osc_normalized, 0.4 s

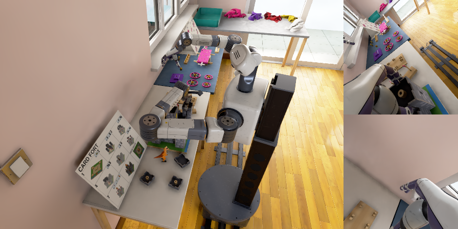R 617 -316 272, 0 0 -100, 98 22 0, 96, tips 15 -13 123, 24 104 125, 6 106 125, -10 40 66, -21 39 60. L 370 -49 177, -1 0 -100, -19 98 0, 54, tips 15 -11 125, 24 -80 125, 7 -80 125, -10 -43 56, -22 -42 51. Base. Camera -45 977 1060, 35 -67 -65, -90 -44 -2

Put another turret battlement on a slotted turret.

[0.000, 0.000, 0.000, 0.000, 0.000, 0.000, -1.00, 0.000, 0.000, 0.000, 0.000, 0.000, 0.000, 0.000, 0.000, 0.000, 0.000, 0.000, 0.000, 0.000, 0.000, 0.000, 0.000, 0.006, -0.040, 0.000, 0.000, 0.000, 0.18, 0.000, 0.000, 0.000, 0.000, 0.000, 0.000, 0.000, 0.000, 0.000, 0.000, 0.000, 0.000, 0.000, 0.000, 0.000, 0.000, 0.000, 0.000]
